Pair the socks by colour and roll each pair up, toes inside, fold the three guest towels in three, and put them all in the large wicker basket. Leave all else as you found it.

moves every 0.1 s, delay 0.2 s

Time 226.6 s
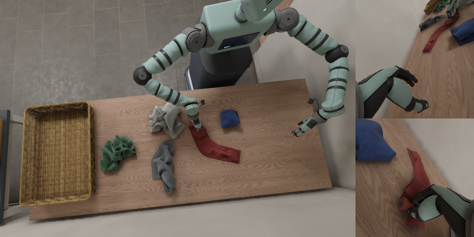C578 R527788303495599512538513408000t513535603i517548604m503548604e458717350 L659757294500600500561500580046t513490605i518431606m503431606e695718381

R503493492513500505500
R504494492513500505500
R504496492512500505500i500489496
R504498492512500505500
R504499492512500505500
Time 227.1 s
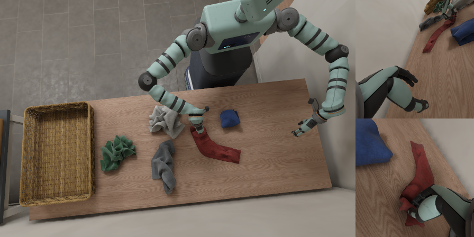C578 R529785300486593535536538414000t513535603i517548604m503548604e466716341 L659757294500600500561500580046t513490605i518431606m503431606e695718381

R504499491512500505500i499489496
R504499491512500506500m500496499
R505499491511500505500
R504500493509500504500t502516494
R502500495507500503500t502516493i500489495
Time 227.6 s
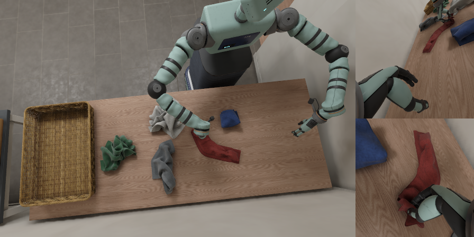C578 R531785295477580556530560426000t513535603i517547605m503548604e478718332 L659757294500600500561500580046t513490605i518431606m503431606e695718381

Rm501496498
Ri500488495
R500498501
hold
hold
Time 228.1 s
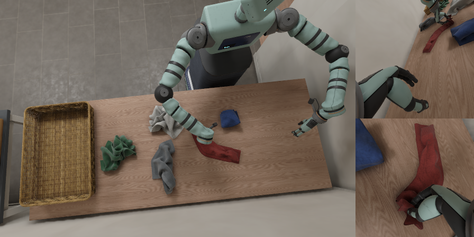C578 R532785293474574562528567432000t514535603i518548605m504548604e482718330 L659757294500600500561500580046t513490605i518431606m503431606e695718381

R501500499
R502500498499499500500
R502500496497499499500
R502500495496500498500t501516493
R502501496494500498500t501515494i499489496
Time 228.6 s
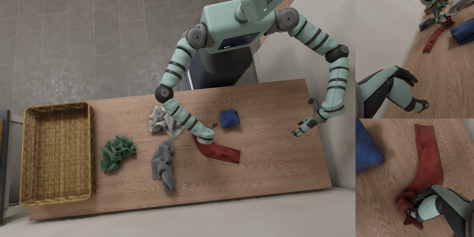C578 R533785292474575561529566431000t514535603i518548605m504548604e483719330 L659757294500600500561500580046t513490605i518431606m503431606e695718381

R502501498492500497500t501514494i499490496m500496499
R501499499491500496500t500510496i499493497m500498499
R500499499489500495500t499500499i499499499m500501500
R500500499488500495500t499492501i499504501m500504501
R500500499488500495500
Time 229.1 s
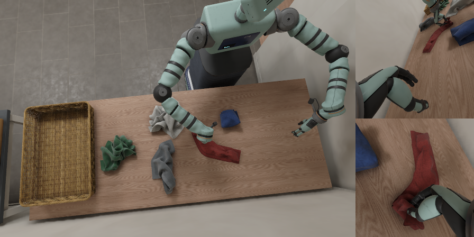C578 R534786289479584550533554423000t514535603i519548605m504548604e478720332 L659757294500600500561500580046t513490605i518431606m503431606e695718381

R500500499487500495500t499489502i499507501m499506501
R500500499487500494500t500495501i500503500m500503500
R500501500486500494500t500495500i500504500m500504500
R500501500486500494500t500499500i500501500m500501500
R500500500486500494500t500497500i500503500m500503500
